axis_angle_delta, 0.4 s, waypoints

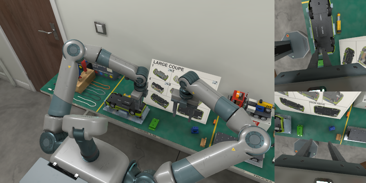R 483 -253 978, 0 0 -100, 0 -100 0, 70. L 497 13 913, 0 10 -99, 100 0 0, 16. Base. Camera -214 -372 1880, 61 33 -72, 44 -90 -4

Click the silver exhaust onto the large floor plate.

right position: 0.0 0.0 0.0
left position: 0.0 0.0 1.3; rotation: 0.92 0.40 0.07 0.1
base: 0.0 0.0 0.0
